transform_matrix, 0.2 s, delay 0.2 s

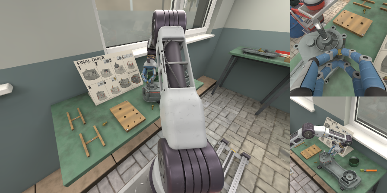R 768 -275 113, -42 49 -76, 79 61 -4, 7, tips 18 -9 146, 18 14 146, -18 3 146, -18 -7 146. Base. Head -39 40. Camera 303 136 490, 59 -48 -64, -63 -77 0
matrix: -0.444 0.793 -0.418 0.768 0.622 0.608 0.493 -0.275 0.645 -0.041 -0.763 0.113; gripper: 0.007; thumb: 0.018 -0.009 0.146; index: 0.018 0.014 0.146; middle: -0.018 0.003 0.146; ring: -0.018 -0.007 0.146
base: 0.000 0.000 0.000
head: -0.685 0.699

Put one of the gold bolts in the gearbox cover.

matrix: -0.445 0.793 -0.417 0.768 0.622 0.608 0.493 -0.275 0.644 -0.040 -0.764 0.111; gripper: 0.013; thumb: 0.018 -0.013 0.146; index: 0.018 0.018 0.146; middle: -0.018 0.007 0.147; ring: -0.018 -0.011 0.146
